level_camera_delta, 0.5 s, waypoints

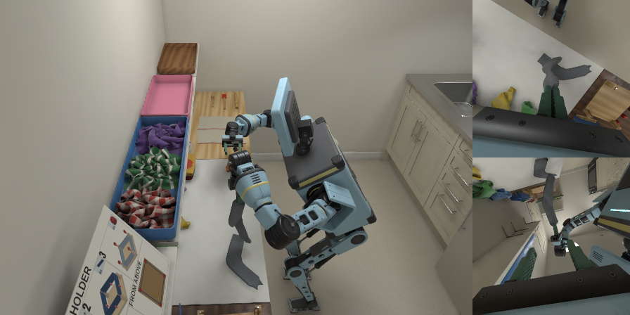R 1 1077 1405, 4 -1 -100, 100 0 4, 60. L 30 1032 1022, 1 100 0, 30 0 -95, 3. Base. Camera 1348, 1 62 78, 100 -2 0

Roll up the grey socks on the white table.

R500500500500500500499 L500500500500500500502 B500500500
